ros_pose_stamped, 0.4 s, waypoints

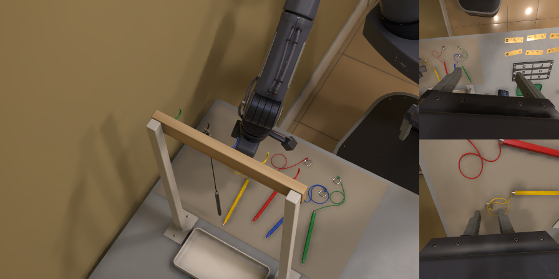R 617 -239 38, 7 -20 -98, 94 33 0, 34. L 503 140 326, 0 0 -100, 0 100 0, 110. Camera 1180 263 1422, -33 -37 -87, -66 75 -6
right_pose: {position: {x: 0.6165, y: -0.2391, z: 0.0382}, orientation: {x: 0.574, y: 0.812, z: -0.060, w: 0.084}}
right_gripper: {position: 0.0339}
left_pose: {position: {x: 0.5035, y: 0.1402, z: 0.3260}, orientation: {x: 0.000, y: -1.000, z: 0.000, w: 0.001}}
left_gripper: {position: 0.1100}

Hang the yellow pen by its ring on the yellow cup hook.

right_pose: {position: {x: 0.6171, y: -0.2445, z: 0.0199}, orientation: {x: 0.574, y: 0.812, z: -0.061, w: 0.084}}
right_gripper: {position: 0.0249}
left_pose: {position: {x: 0.5037, y: 0.1402, z: 0.3258}, orientation: {x: 0.000, y: -1.000, z: 0.000, w: 0.000}}
